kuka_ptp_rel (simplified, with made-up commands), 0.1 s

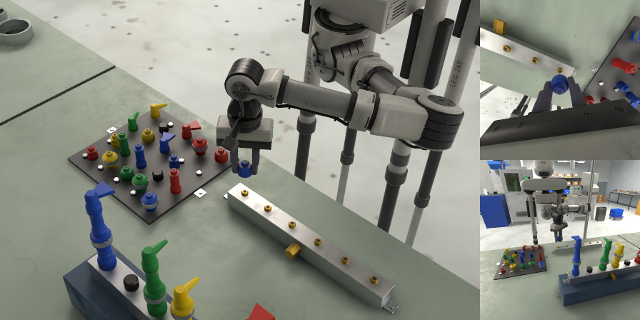R joints -70 99 73 128 72 98 83, 595 30 115, 0 1 -100, 60 -80 -1, 31. Torso joints 593. Base. Camera 1262 645 966, -54 -51 -67, -69 73 0

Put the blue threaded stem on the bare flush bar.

PTP_REL {A1 -0.05, A2 -0.83, A3 1.69, A4 0.61, A5 1.67, A6 -0.88, A7 -0.13}
GRIP(0.5)
